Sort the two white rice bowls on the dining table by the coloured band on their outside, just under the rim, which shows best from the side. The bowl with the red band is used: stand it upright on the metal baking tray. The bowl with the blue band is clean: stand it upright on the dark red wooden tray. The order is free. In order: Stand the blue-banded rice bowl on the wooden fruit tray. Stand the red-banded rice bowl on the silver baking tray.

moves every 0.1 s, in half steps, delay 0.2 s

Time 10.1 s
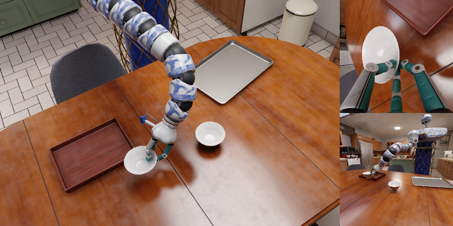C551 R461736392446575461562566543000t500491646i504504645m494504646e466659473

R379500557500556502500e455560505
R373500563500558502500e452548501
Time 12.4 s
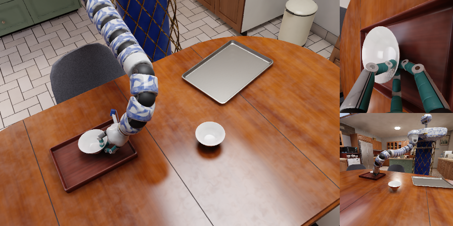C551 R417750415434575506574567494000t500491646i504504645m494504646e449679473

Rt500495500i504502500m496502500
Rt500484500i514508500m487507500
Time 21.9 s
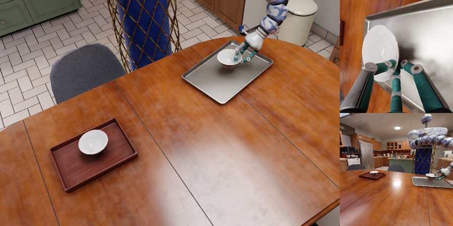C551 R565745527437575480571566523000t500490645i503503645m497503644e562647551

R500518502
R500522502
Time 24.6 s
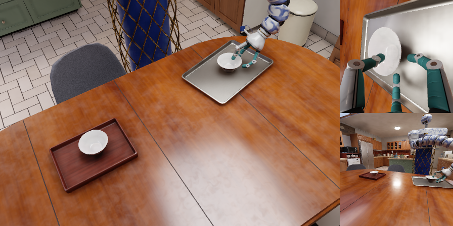C551 R568742528437575480571566523062t500461647i533519647m466520647e564645553

R508378503
R502388504
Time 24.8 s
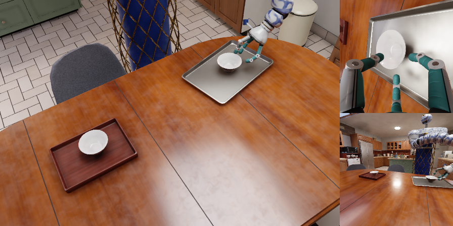C551 R570733528437575479572566523064t500460647i535520647m465520647e565637555

R496408504e482440500
R496428504e473470489
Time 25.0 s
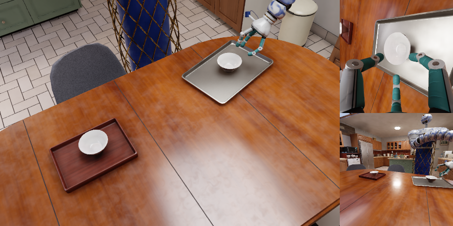C551 R570723528438575479572566523064t500460647i535520647m465520647e565628556

R496454502e474492483
R494478503
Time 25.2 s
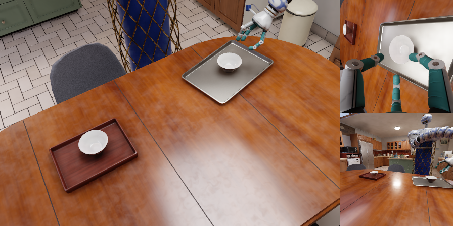C551 R570717528438575479572566522065t500460647i535520647m465520647e563624556

hold
hold
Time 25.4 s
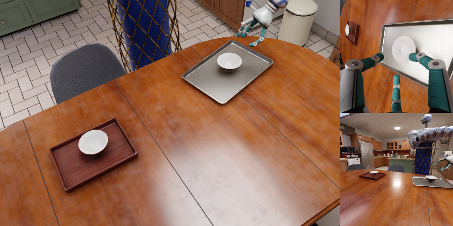C551 R570714528437575479572566523065t500460647i535520647m465520647e561623555

R498498502
hold
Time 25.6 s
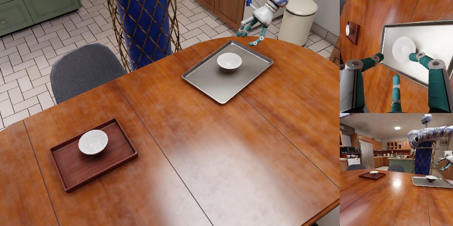C551 R570714529437575479572566523065t500460647i535520647m465520647e561624555

hold
hold
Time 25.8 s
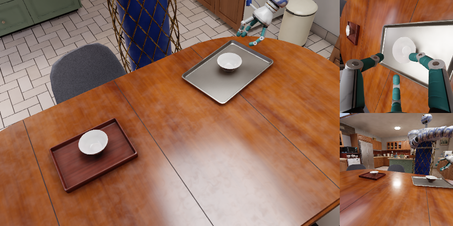C551 R570714529437575479571566522065t500460647i535520647m465520647e561624555

hold
hold
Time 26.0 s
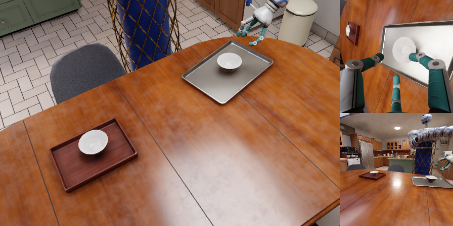C551 R570714528437575479571566522065t500460647i535520647m465520647e561624555

hold
hold
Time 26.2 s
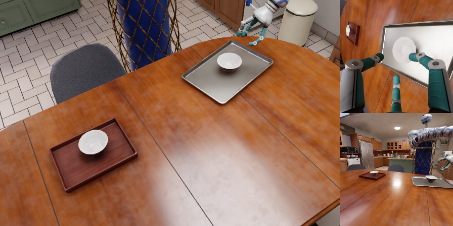C551 R570714528437575479571566522065t500460647i535520647m465520647e561624555

hold
hold
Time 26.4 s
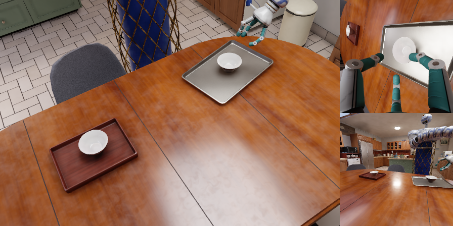C551 R570714528437575479571566522065t500460647i535520647m465520647e561624555

done
